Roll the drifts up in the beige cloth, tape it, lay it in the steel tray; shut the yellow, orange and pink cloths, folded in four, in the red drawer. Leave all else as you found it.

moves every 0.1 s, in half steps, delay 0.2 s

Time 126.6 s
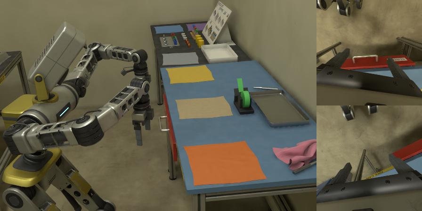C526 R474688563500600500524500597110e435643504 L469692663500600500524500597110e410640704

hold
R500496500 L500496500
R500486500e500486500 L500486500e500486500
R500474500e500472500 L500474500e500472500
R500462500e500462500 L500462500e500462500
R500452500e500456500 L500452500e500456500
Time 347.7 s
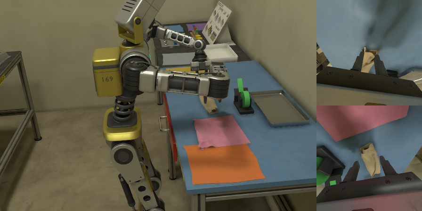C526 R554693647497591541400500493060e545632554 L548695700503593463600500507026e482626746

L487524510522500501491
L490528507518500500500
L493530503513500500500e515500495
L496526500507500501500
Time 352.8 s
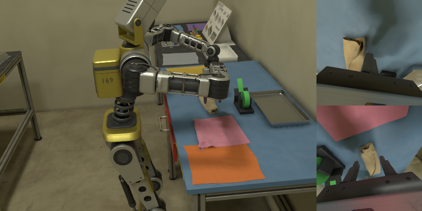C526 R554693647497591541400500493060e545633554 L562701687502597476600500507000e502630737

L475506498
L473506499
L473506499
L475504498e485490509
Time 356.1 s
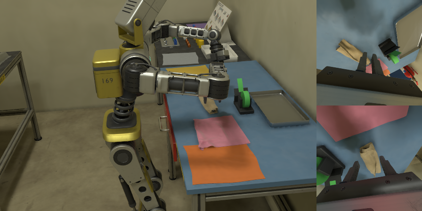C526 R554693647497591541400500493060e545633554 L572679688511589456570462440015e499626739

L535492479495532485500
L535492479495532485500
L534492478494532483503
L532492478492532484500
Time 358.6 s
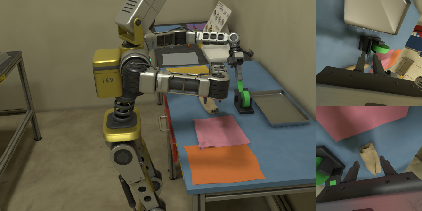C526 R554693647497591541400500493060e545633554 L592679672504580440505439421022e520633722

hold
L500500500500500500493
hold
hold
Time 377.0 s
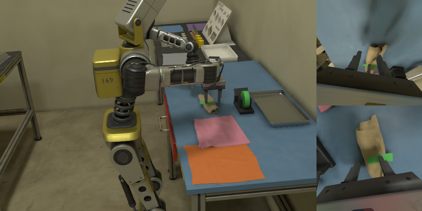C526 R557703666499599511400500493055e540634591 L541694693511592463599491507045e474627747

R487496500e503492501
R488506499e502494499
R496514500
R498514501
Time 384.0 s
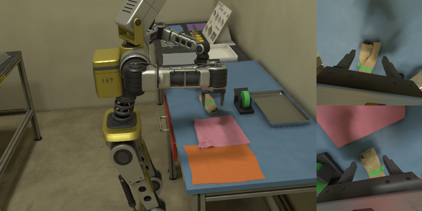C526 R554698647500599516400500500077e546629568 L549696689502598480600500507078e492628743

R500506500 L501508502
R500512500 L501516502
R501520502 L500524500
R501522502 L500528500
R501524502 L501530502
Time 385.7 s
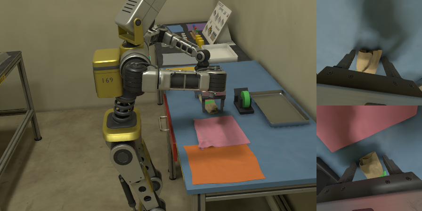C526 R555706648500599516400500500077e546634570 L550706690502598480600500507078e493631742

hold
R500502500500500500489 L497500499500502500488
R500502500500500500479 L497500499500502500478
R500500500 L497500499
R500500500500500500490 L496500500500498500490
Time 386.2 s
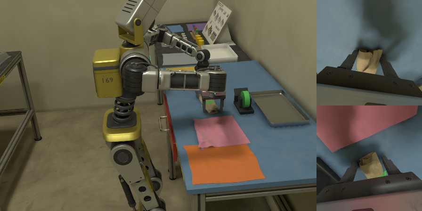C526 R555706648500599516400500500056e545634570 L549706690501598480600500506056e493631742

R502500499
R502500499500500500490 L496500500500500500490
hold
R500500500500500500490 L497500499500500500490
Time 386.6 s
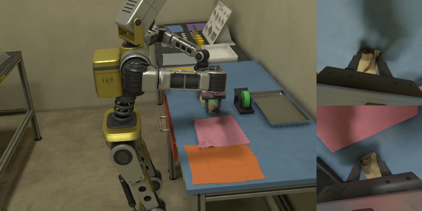C526 R555706648500599516400500500036e545634570 L549706690502598480600500507036e492631742

R500500500500500500490 L497500499500500500490
R500500500500500500495 L496500500500500500495
hold
R502500499 L496502500
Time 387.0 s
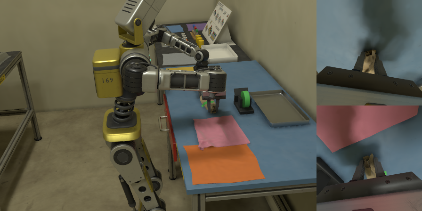C526 R555706648500599516400500500022e545634570 L548706689502598480600500507021e492631742

R502500499500500500491 L497502499500500500492
hold
hold
R500502500500500500492 L500500500501500502495
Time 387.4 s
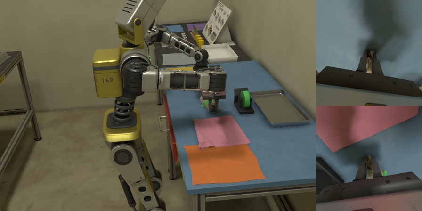C526 R555706648500599516400500500016e545634570 L547706689502598480600500507014e492631742

hold
hold
hold
L500502500500502500494
L500502500500502500494
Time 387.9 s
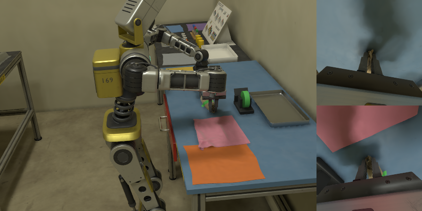C526 R555706648500599516400500500015e545634570 L547706689501598480600500508011e492631742

L498502501500502500495
L498500501500502500495
L500500500500502500495
hold
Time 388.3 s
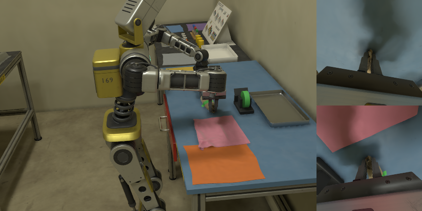C526 R555706648500599516400500500015e545634570 L547706689502598480600500507010e492631742

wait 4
R500498500 L498498501
R498492501 L496494500
R497488499 L496488500
R497484499e503482501 L496484500
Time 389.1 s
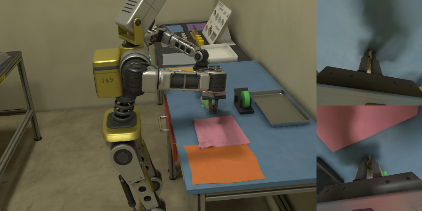C526 R555706648500599516400500500015e546634570 L547706689502598480600500507010e491631743

R496482500e503480501 L496482500
R494482501e502486499 L493484499
R494484501e501492497 L493484499
R494482501e501494497 L493484499
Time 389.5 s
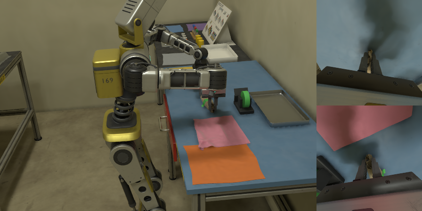C526 R554703647500599515400500500015e546631569 L546703689501598480600500506010e490630743

R493484499 L496484500
R495486498 L494486501
R496488500 L494490501
R498492501 L498494501
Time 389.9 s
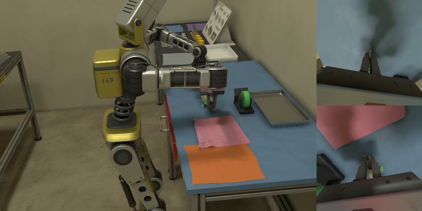C526 R553700647500599516400500500015e546630569 L545700689502598480600500506004e489630744

R498496501 L500496500
L500498500500500500490
hold
R500498500
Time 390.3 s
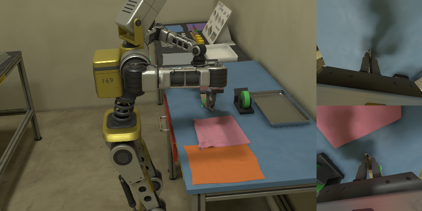C526 R552699647500599516400500500015e546629568 L544698689501598480600500507004e488629744

hold
hold
hold
hold
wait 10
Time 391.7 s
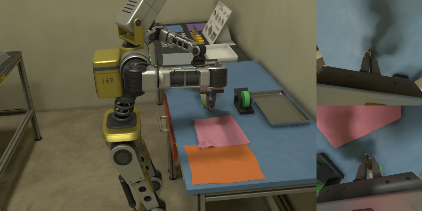C526 R552699647500599516400500500015e546629569 L544698689501598480600500507004e488629744

hold
hold
hold
hold
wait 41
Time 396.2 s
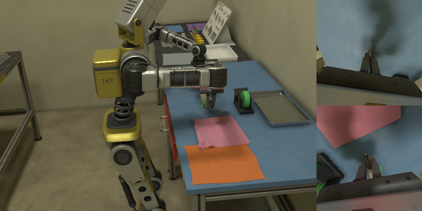C526 R552699647500599516400500500015e546629569 L544698689501598480600500507004e488629744

hold
hold
hold
hold
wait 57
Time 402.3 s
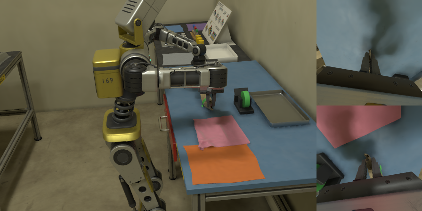C526 R552699647500599516400500500015e546629569 L544698689501598480600500507004e488629744

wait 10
R500498500500500496500 L500496500500500496500
R500496500500500491500 L499496498500500491500
R498496501502500486500 L497494499500500487500
R499496498501500484500 L498494501501500484500
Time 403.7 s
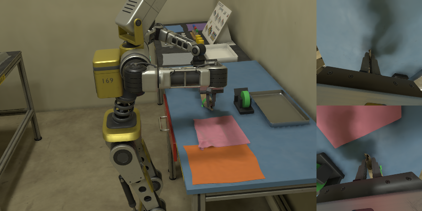C526 R552698647503599516400503500015e546628569 L544698689505598480600497506004e487629744

R499496498500500482500 L500492500500500482500
R500496500500500482500 L500492500500500482500
R500494500502500481500 L498492501500500482500
R499494498502500481500 L497492499502500481500
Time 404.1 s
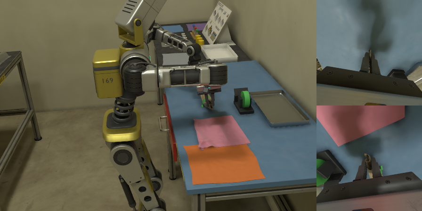C526 R552698647515597516401516500015e546626569 L544697689517597481599484507004e482629746

R497496499500500482500 L499492498502500481500
R498496501500500482500e500486509 L500494500500500482500
R500494500500500482500 L498494501501500484500
R499494498502500481500 L497492499501500484500
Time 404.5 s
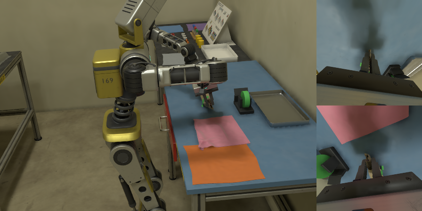C526 R552697647528594517404529500015e546624570 L544695689530594482595471506004e476628747

R499496498501500484500 L499492498501500484500
R498494501502500486500 L500492500500500485500
R498494501501500488500 L500494500500500487500
R499498498500500491500 L497494499500500491500
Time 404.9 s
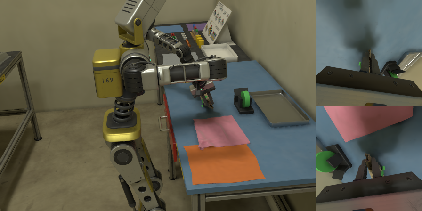C526 R552696647539590519408540501015e546622571 L544694689540590482592460506004e472627748

hold
R500498500
hold
R500498500
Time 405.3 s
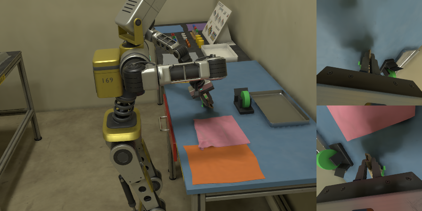C526 R552696647543588519410544500015e546622572 L544693689544588483590457506004e470627748

hold
hold
hold
hold
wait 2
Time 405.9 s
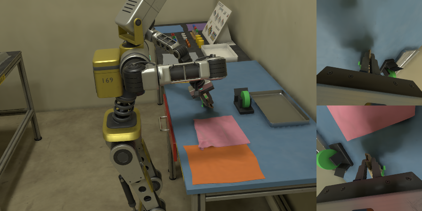C526 R552696647543588519410544500015e546622572 L544693689544588483590457506004e470627748

hold
hold
hold
hold
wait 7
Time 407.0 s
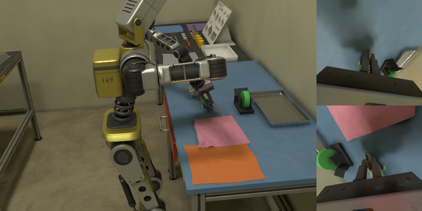C526 R552696647543588519410544501015e546622572 L544693689544588483590457506004e470627748

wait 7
R497500499 L498502501
R495504498 L496506500
R491506500 L491508500
R489508501 L488508499
R488508499 L488510499
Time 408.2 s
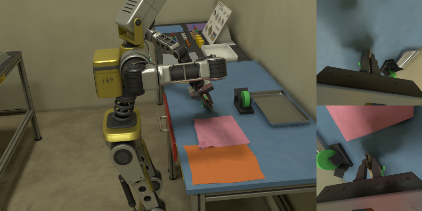C526 R551697647543588519410544501015e546623572 L543694689544588483590457506004e470627748

R488508499 L488510499
R488506499 L489510501
R488506499 L489508501
R488506499e499498507 L487508500
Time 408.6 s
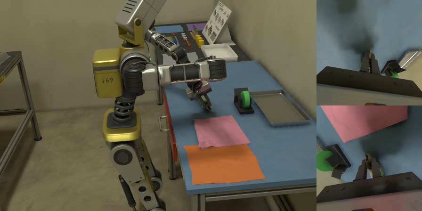C526 R548699647543588519410543501015e546624573 L541697689544588483590457506004e469627748

R487506500 L486506498
R487504500 L486506498
R486504498 L487506500
R486504498 L487506500
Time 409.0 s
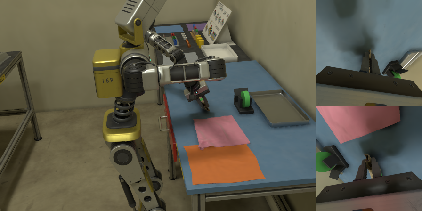C526 R546700647543588519410544501015e546624574 L538698688544588483590457506004e467628748

R487504500 L487506500
R485502500 L487504500
R484502499 L485502500
R486500498 L485500500
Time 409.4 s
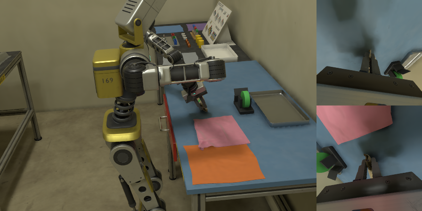C526 R543701647543588519410544501015e545625575 L535700688544588483590457506004e465627748

R487500500 L487500500
R488500499 L488500499
L491500500
R495500498
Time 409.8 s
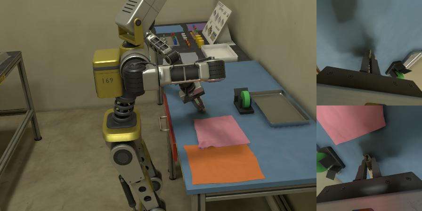C526 R540701647543588519410544501015e545626576 L532700688544588483590457506004e463627748

R497500499
hold
hold
hold
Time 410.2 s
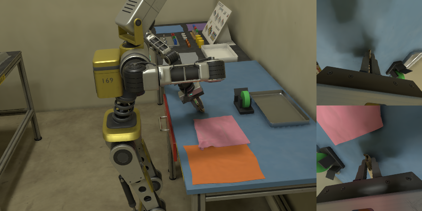C526 R540701646543588519410544501015e545626576 L532700688544588483590457506004e463627748

hold
hold
hold
hold
hold
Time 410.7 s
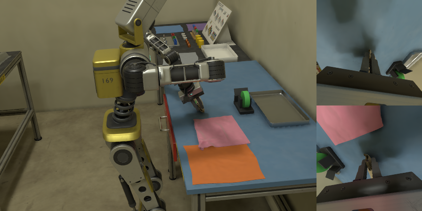C526 R540701646543588519410544501015e545626576 L532700688544588483590457506004e463627748

hold
hold
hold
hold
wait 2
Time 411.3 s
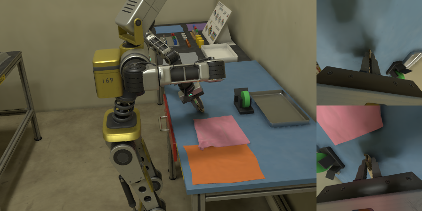C526 R540701646543588519410544501015e545626576 L532700688544588483590457506004e463627748

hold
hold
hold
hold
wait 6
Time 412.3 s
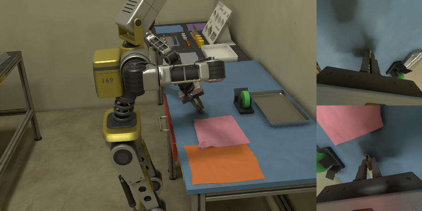C526 R540701646543588519410544501015e545626576 L532700688544588483590457506004e463627748

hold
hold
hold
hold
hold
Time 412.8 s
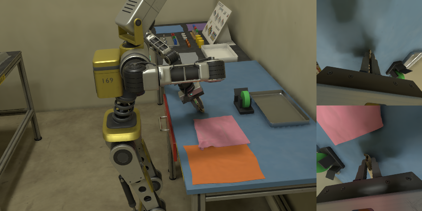C526 R540701646543588519410544501015e545626576 L532700688544588483590457506004e463627748

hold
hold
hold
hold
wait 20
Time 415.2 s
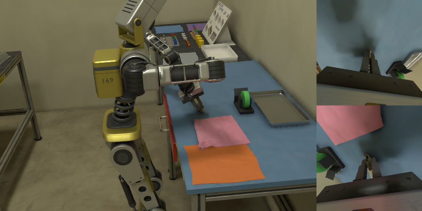C526 R540701646543588519410544501015e545626576 L532700688544588483590457506004e463627748

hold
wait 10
R497498499499500503500 L497500499501500502500
R496498500501500506500 L496500500500500504500
R496498500500500509500 L496498500500500509500
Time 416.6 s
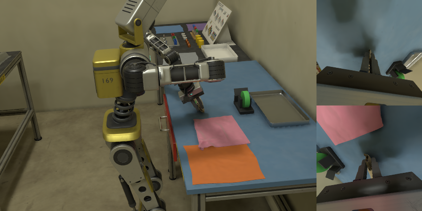C526 R540701646542589518410543501015e545626576 L532700688543589483590457506004e463627748

R493498499499500512500 L494498501499500512500
R493498499500500513500 L494500501500500513500
R493498499500500513500 L492498502499500512500
R493498499499498512500 L493498499499500512500
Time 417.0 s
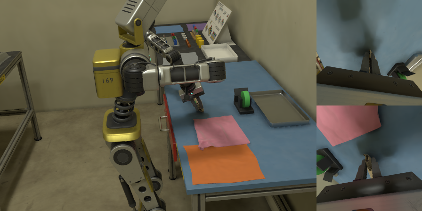C526 R539701646536591518407537501015e546626575 L531700688537591482593463506004e464627748

R491498500499498512500 L492498502500500513500
R490498498498498514500 L491498500500500513500
R488496499498500514500 L488496499499500512500
R488496497499500512500 L488496499499500512500
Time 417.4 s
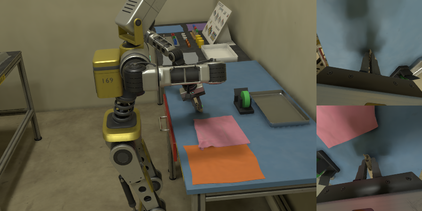C526 R537701646527595518404527501015e546627572 L529700688528594482596473507004e467627748

R488498497499498512500 L489498501499500512500
R488498497499498512500 L489498501499500512500
R490498498499500512500 L489498501501500511500
R492498497500500509500 L491498500500500509500
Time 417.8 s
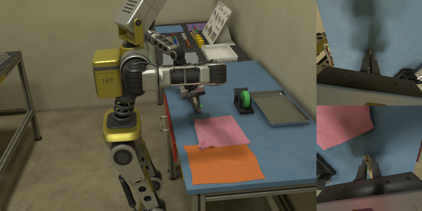C526 R535701646518597517402518500015e546627571 L527700687520596481598482507004e468627748

R495498498498500505500e501494497
Re500492504 L496498500499500503500
hold
R497500499
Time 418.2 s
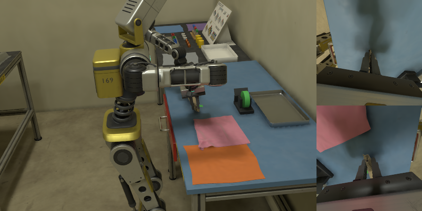C526 R534700646514598517401514500015e546627570 L526699687516597481599485507004e469628748

L500498500
hold
hold
hold
